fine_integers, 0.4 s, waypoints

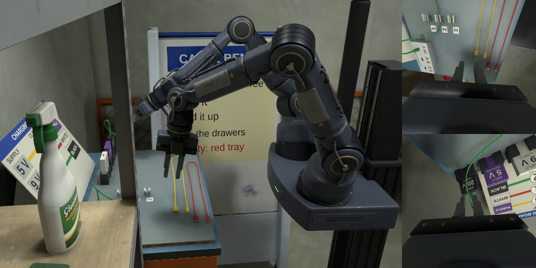R 689 -219 149, 77 -2 -64, 18 97 18, 16. L 514 150 136, 17 5 -98, -99 -3 -17, 23. Base. Camera 476 1046 630, -5 -92 -38, -100 5 0
68855,-21883,14850,3017,22499,1122,1618,51361,14984,13635,-21466,20718,-1231,2317,0,0,0

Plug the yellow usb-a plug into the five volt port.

63267,-20890,15103,7722,24344,2003,1630,50951,14651,11067,-21166,20310,949,2317,21,5,2
